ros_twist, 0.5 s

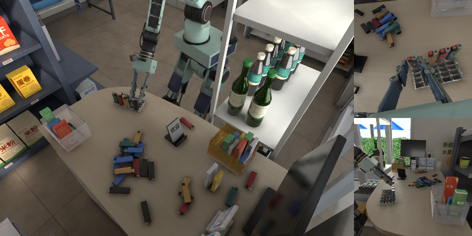R 493 74 80, 62 29 -73, 42 -91 0, 28. Base. Camera 874 769 866, -43 -47 -77, -74 67 0

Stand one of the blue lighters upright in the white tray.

twist: {linear: {x: -0.022, y: -0.005, z: 0.068}, angular: {x: -0.22, y: -0.03, z: 0.16}}
gripper: {position: 0.029}
cmd_vel: {linear: {x: 0.000, y: 0.000}, angular: {z: 0.000}}
